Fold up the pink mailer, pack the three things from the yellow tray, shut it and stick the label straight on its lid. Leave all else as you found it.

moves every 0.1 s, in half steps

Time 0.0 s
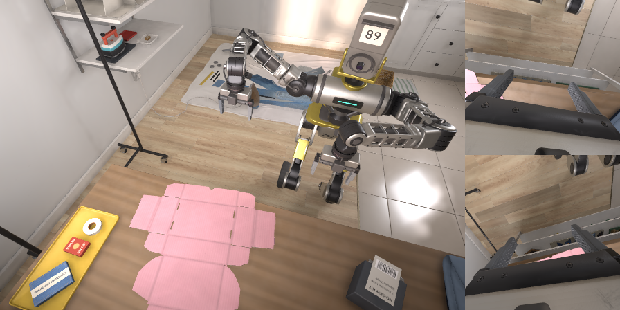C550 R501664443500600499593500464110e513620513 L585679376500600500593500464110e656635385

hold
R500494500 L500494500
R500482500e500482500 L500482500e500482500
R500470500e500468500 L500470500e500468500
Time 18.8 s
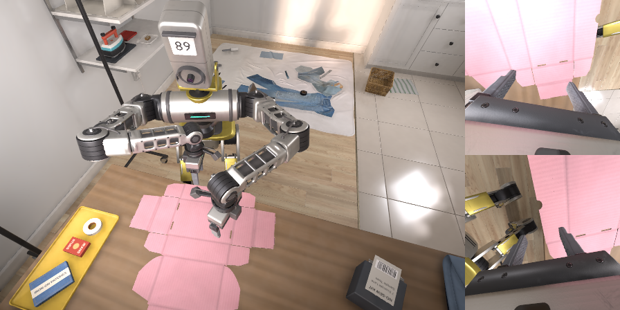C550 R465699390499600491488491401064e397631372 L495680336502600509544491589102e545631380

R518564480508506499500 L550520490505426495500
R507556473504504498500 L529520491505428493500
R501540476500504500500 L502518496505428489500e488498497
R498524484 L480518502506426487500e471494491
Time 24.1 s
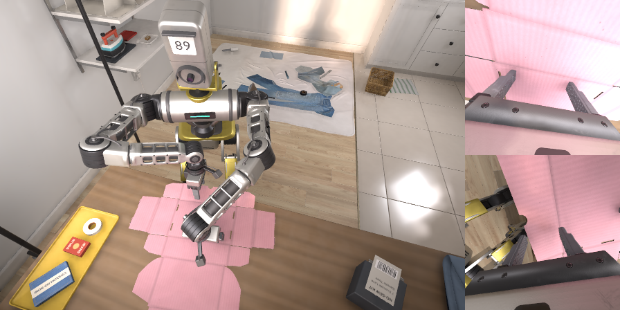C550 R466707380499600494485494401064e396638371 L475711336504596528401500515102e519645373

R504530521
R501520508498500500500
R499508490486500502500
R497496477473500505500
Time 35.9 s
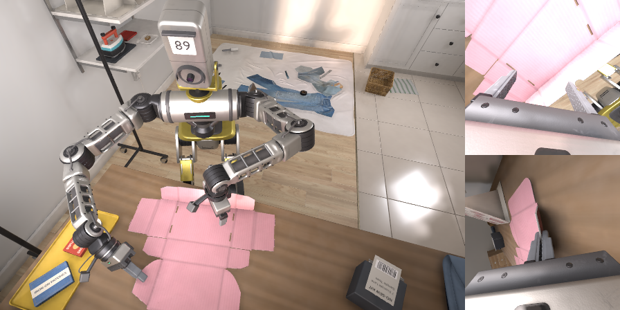C550 R430705298566563459434574508002e363663386 L484689352493599509464489593099e551631382

L522508567492574515500e559514525
L519532559493560511500
L513548542493544507484
L506558517496524504500
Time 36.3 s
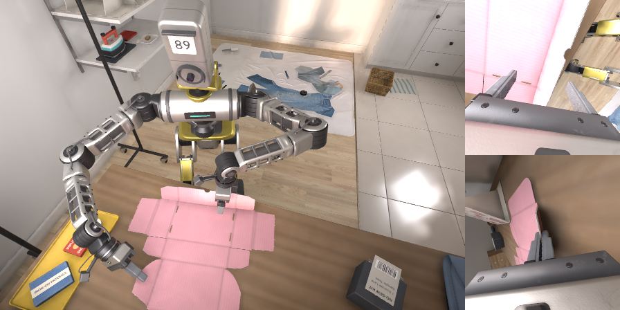C550 R430705298566563459434574508002e363663386 L488695364488599507510494599091e562635387

L500556496498508502472
L498548484
L496540479498500500491
L498536482
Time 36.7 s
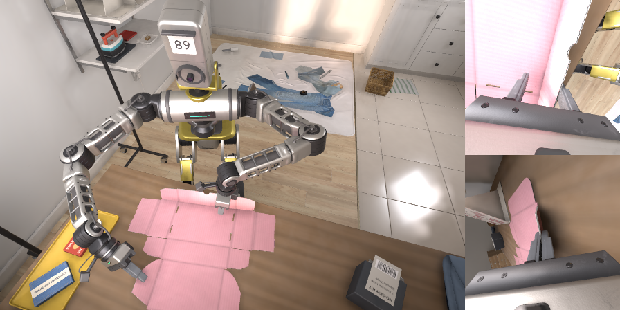C550 R430705298566563459434574508002e363663386 L488705362488599506514496599054e561640385

L499534488
L499526494
L498518496
L500518498
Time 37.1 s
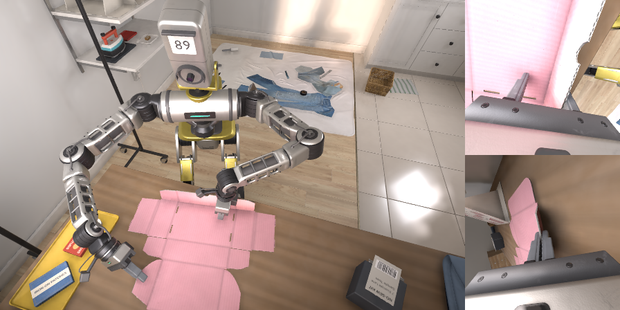C550 R430705298566563459434574508002e363663386 L488711360488599506514496599054e560643384

L500522500
L500528500
L500534502
L502536502
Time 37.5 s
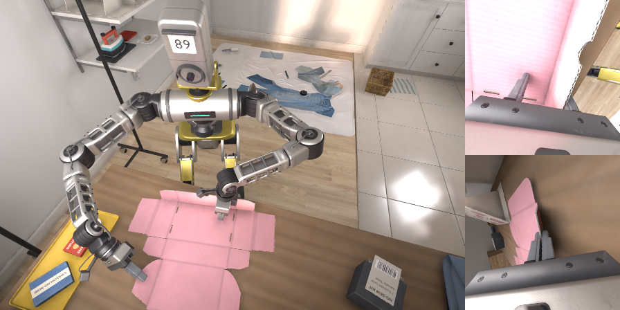C550 R430705298566563458434574507002e363663386 L488711360488599503514499599052e560644384

hold
L502534502
hold
hold
R500496502498498500500
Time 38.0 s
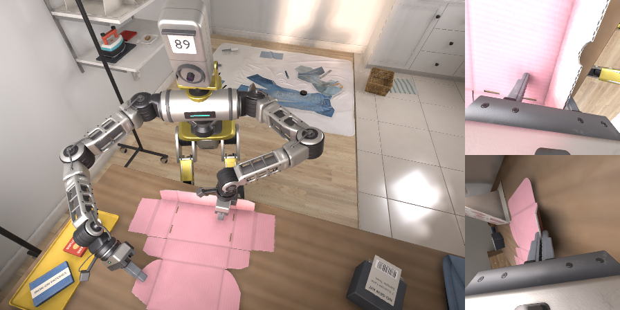C550 R430705298566563458434575507002e363663386 L488712360488599502514500599052e561644384

R499488506490496499500
R499472510480490496500
R498460516474484495500
R497452522469478492500
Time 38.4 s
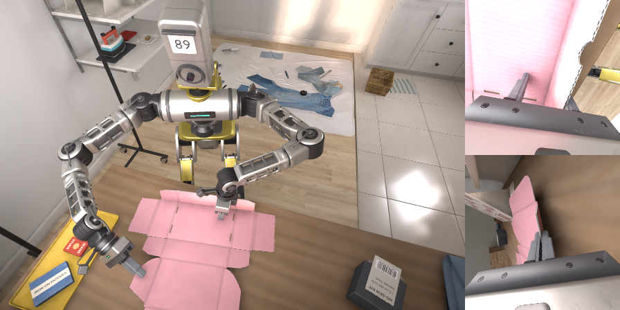C550 R430699300570554453436576493003e359664390 L488712360487599502514500599052e561644384

R497450526465472492500
R497452528465468492500
R497452530464466496500
R498456532464464498500
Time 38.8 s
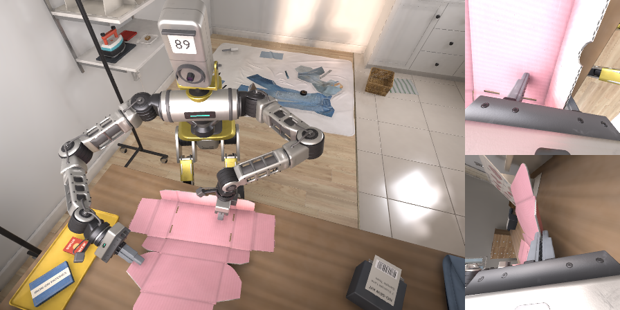C550 R431689307582538456445573460003e355669396 L488712360487599502514500599053e561644384

R498460534466464502500
R498464536467464506500
R498466538467464510500
R499468540466464512500
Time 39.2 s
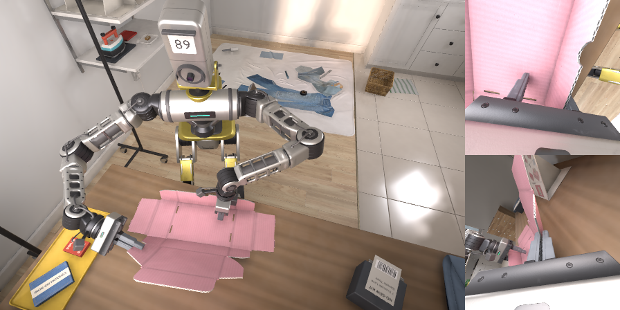C550 R431683315590532469456558431003e354670398 L488711360487599502514500599053e561644384

R499470542466466514500
R501474546466468518500
R500478548467470520500
R502482553467470522500
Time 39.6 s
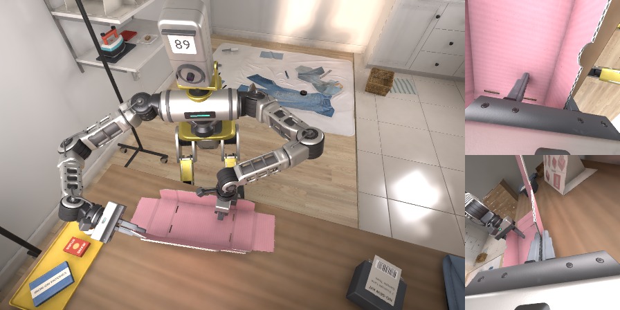C550 R432678325591536480468532411003e351669400 L488711360487599501514500599053e561643384

R504488555467472526500
R507494561468474529500
R508502565473476527500
R509510563479482524500
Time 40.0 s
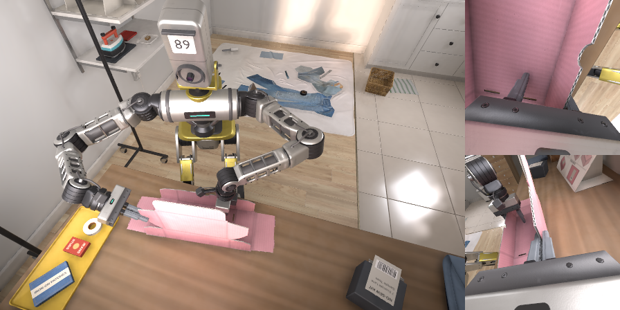C550 R433677337586548484480503402003e347665406 L488711360487599501514500599052e561643384

R509514557484488520500
R509514543492490515500
R509512527501492508500
R507506505504494504500
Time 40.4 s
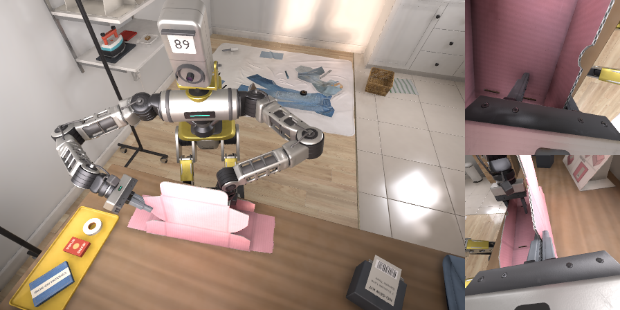C550 R433679345582554480484488402003e344663411 L487711360487599502515500599052e561643384

R506500487504496502500
R505494474502496500500
R504494468504496498500e513502473
R502494452526502487500e523506458 Le495508495
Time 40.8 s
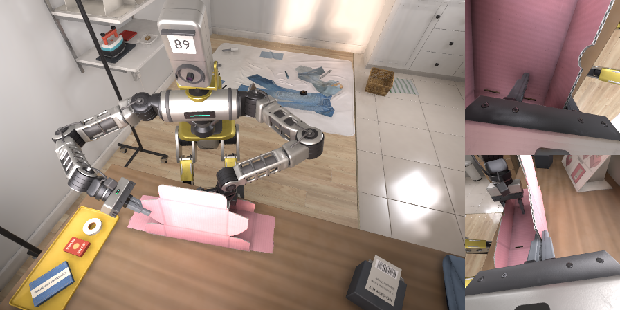C550 R433678341582554481485488402002e346663408 L487711360487599502514500599052e561644384

R498496433549510474500
R497498425557518464500 L504534502510500499500
R498502427555526464528
R496508433550532466500
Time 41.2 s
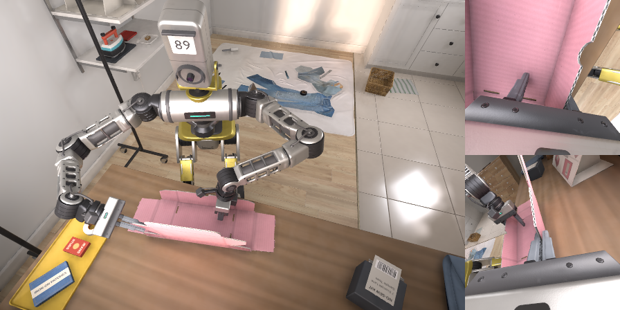C550 R431679327589544489474529408004e353667398 L488712360487599502514500599053e560642384

R493514441546530469540
R477524459537526478539
R462522481528520485500
R453520509515512492500
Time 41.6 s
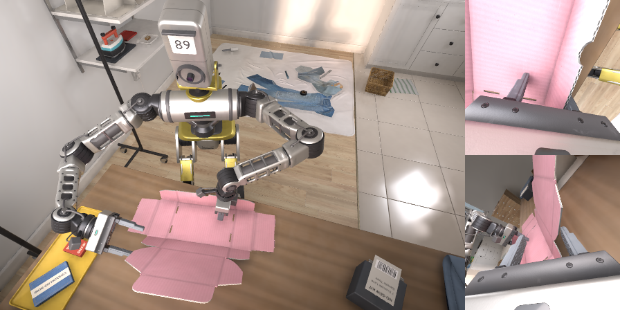C550 R427682319593532482466558426070e354670397 L488712360487599502514500599053e560642384

R455520527
R471514521
hold
hold
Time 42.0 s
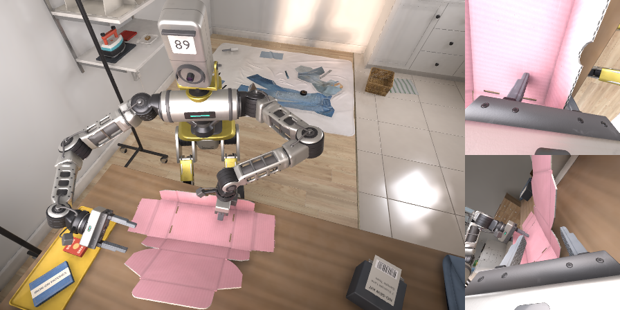C550 R420684323593531481465560428070e350670403 L488712360487599502514500599053e560642384

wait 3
R500504496
R500506496
hold
hold
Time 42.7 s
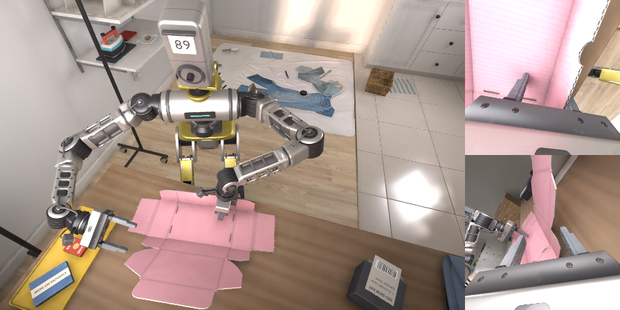C550 R420685323593531481465560428070e350671403 L488712360487599502514500599053e560642384

hold
R496510498497498506493
R492518497490496513471
R486532498481492524500
R484544502476488535476
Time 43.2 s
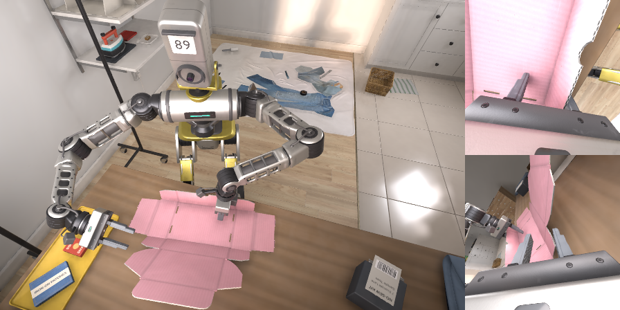C550 R419688323590539481462550422041e350670403 L488712360487599502514500599053e560642384

R482556502473486543500
R486566502470486547490
R502570502477488546500
R520568504483490540495
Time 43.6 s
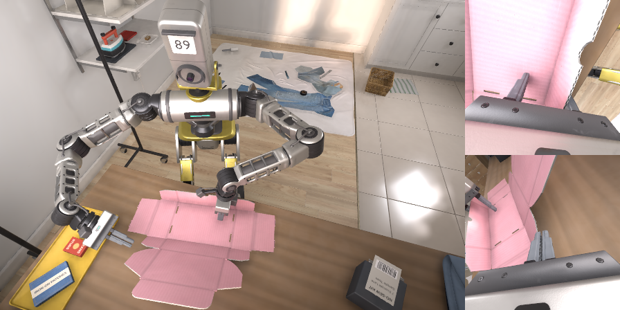C550 R416701324575562479459519411003e350669403 L488712360487599502514500599053e560642384

R538548506489496527500
R547520512493502511500
R546488519492508499500e488486513
R541468529487510490500
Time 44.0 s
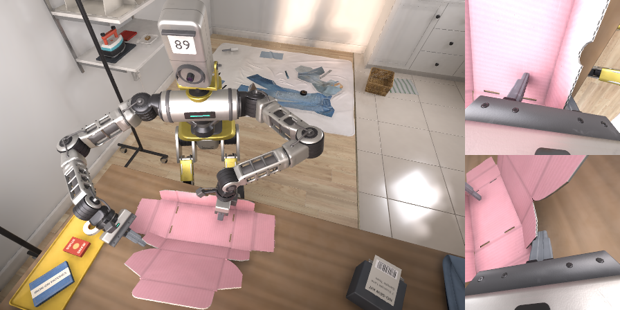C550 R425706327567569473457507410000e349668403 L488712359487599502514500599053e560642384

R541458531479506489500
R543462527473502493500
R551470514470502500500
R556482501469502506500
